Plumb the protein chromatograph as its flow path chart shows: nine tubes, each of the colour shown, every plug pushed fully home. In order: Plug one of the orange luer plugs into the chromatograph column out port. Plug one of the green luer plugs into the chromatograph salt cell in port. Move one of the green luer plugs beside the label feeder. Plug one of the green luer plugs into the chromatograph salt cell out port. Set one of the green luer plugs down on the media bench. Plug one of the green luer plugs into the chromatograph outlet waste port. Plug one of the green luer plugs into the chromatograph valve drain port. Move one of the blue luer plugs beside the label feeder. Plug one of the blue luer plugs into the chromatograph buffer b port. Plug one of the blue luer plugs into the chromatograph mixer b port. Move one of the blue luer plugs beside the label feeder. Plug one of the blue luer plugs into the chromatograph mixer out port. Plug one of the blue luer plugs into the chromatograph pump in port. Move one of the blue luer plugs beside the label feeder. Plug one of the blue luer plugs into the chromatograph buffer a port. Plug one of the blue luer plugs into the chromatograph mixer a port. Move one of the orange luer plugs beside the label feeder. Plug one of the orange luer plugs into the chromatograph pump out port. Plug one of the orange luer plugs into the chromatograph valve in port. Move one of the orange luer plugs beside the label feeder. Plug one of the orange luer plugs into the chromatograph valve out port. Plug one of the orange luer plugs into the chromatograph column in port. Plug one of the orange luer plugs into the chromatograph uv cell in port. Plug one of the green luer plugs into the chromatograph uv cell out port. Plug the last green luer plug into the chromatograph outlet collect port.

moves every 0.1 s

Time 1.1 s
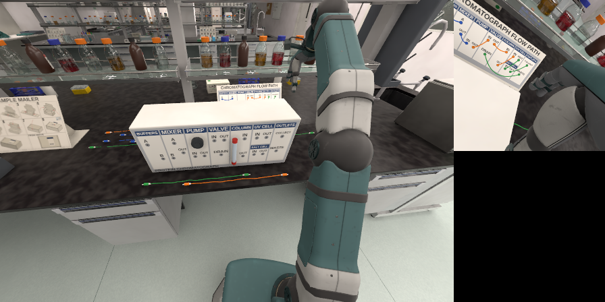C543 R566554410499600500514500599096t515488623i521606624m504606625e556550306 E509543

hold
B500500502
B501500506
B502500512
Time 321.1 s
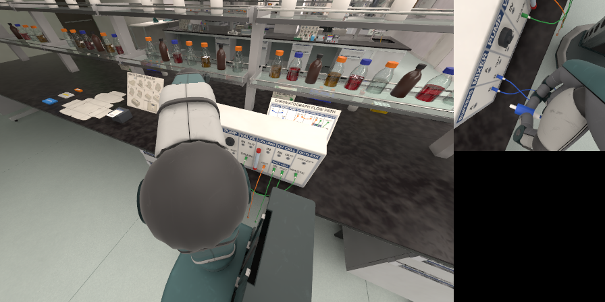C545 R468594388451554568552581474000t518536606i519557608m507545563e495532271 E434546

R506553502504501501500
R507552503504502501500
R509552504504503501500
R511553505505503501500
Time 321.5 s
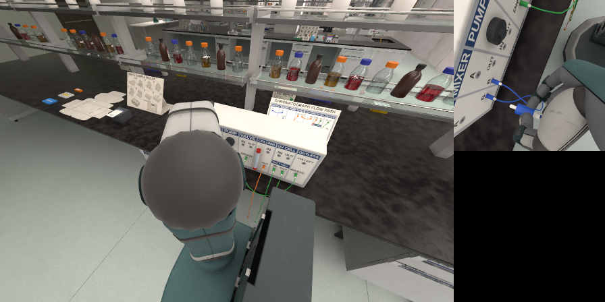C545 R470613389451550572551583477000t518536606i519557608m507545563e493532276 E434546

R513552506506503501500
R514551507506503500500
R515550510504504500500
R515548514501504500500
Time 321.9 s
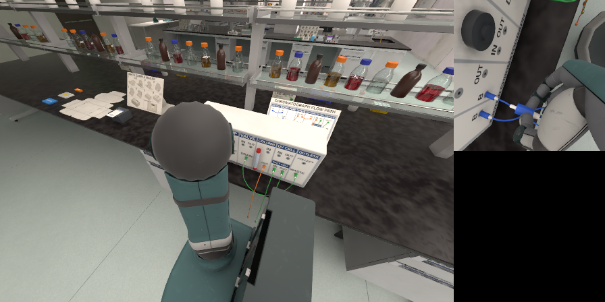C545 R476638392455543578549585481000t518536606i519557608m507545563e491532291 E434546

R515542520497505500500
R515535523494504499500
R513525522493503499500
R510515517494503500500
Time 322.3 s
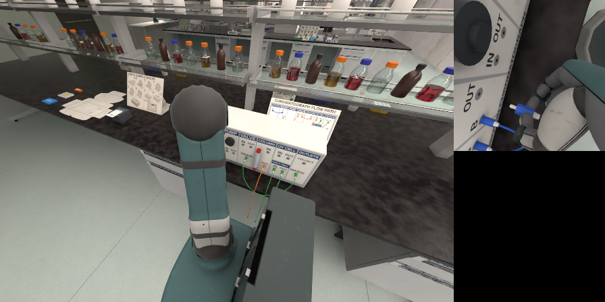C545 R481653401459549577548583473000t518536606i519557608m507545563e490536311 E434546

R506507509t501516491i503485490
Rt501511494i502488493m500501499
R501500500500500500500t500507496i501492495
hold
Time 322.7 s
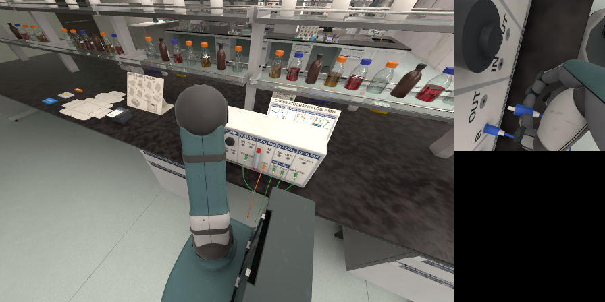C545 R482655403461551576548582469001t517535606i523557608m507546562e490537315 E434546

Rt502508495
Ri501493496m500499501
hold
hold
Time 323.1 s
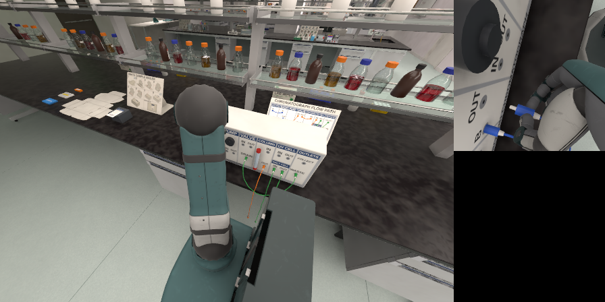C545 R483655403461551576548582469001t517535606i519557607m507545562e490537314 E434546

hold
hold
hold
hold
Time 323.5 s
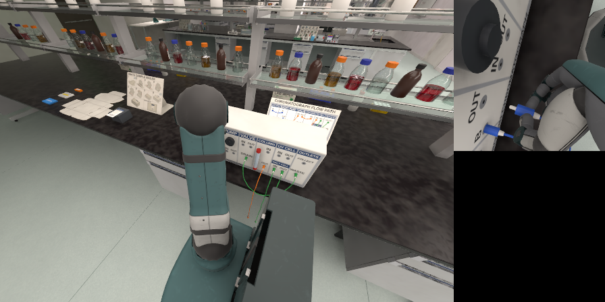C545 R483655403461551576548582469001t518535606i519557607m507545563e490537314 E434546

hold
hold
hold
hold
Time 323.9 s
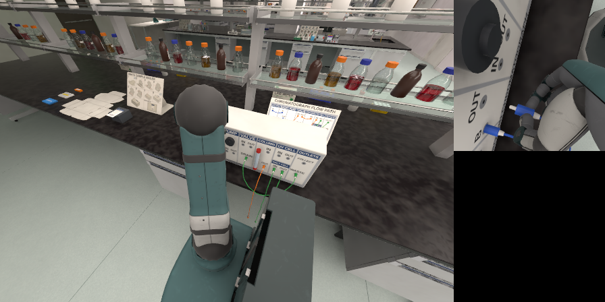C545 R483655403461551576548582469001t518535606i519557607m507545563e490537314 E434546

hold
hold
hold
hold
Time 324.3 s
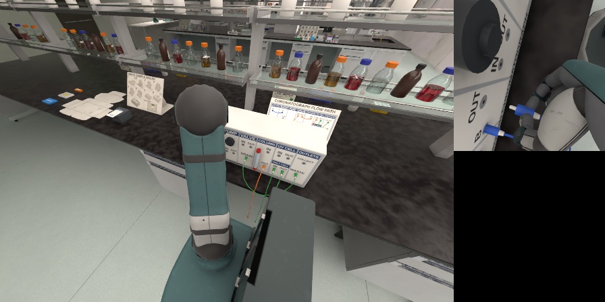C545 R483655403461551576548582469001t518535606i519557607m507545563e490537314 E434546

hold
hold
hold
hold
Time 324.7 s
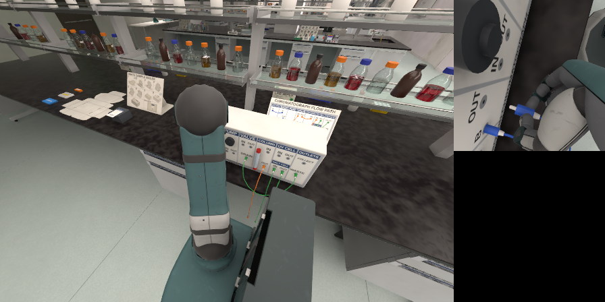C545 R483655403461551576548582469001t518535606i519557607m507545563e490537314 E434546

hold
hold
hold
hold
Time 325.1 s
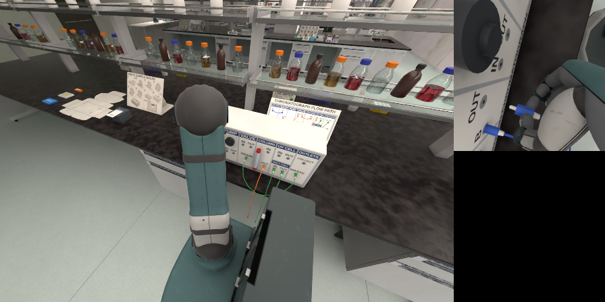C545 R483655403461551576548582469001t518535606i519557607m507545563e490537314 E434546

hold
hold
hold
hold
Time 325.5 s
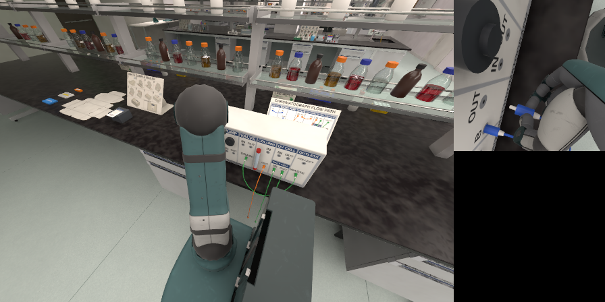C545 R483655403461551576548582469001t518535606i519557607m507545563e490537314 E434546

hold
hold
hold
hold
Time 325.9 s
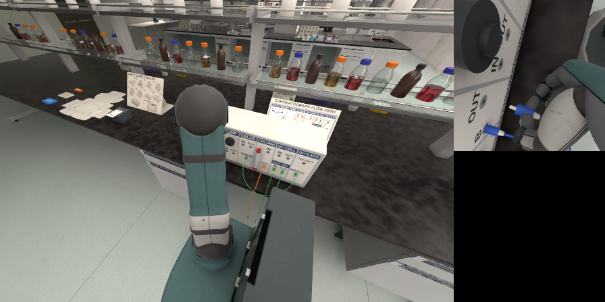C545 R483655403461551576548582469001t518535606i519557607m507545563e490537314 E434546

hold
hold
hold
hold
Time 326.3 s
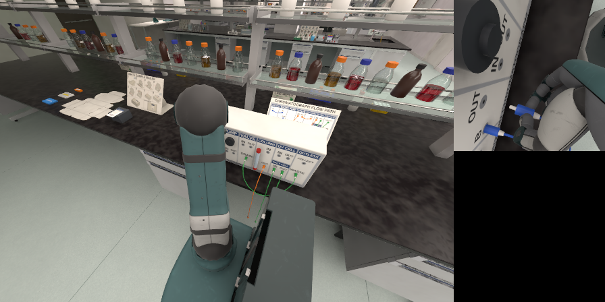C545 R483655403461551576548582469001t518535606i519557607m507545563e490537314 E434546

R502500507499498499500
R504500513498496497500
R505500515497496497500
R504500513498497498500
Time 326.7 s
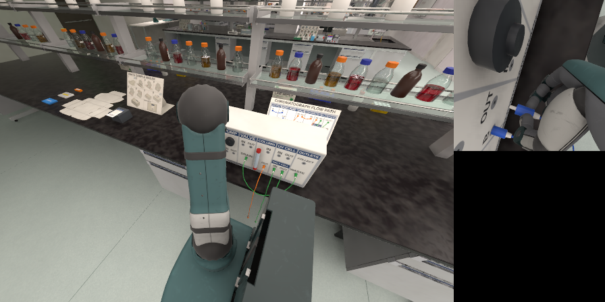C545 R484655407459554573551580469001t518535606i519557607m507545563e490538317 E434546

R504500510
R504500508
hold
hold
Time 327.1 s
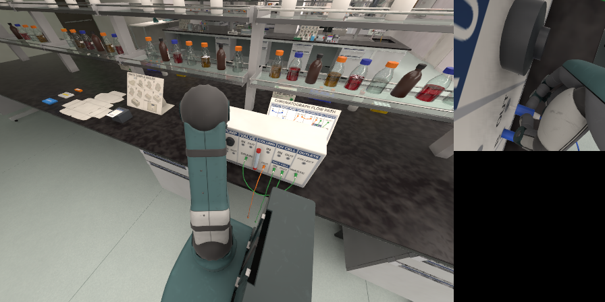C545 R485655411459555572553579469001t518535606i519557607m507545563e491539320 E434546

R500500500500500500500
hold
hold
hold
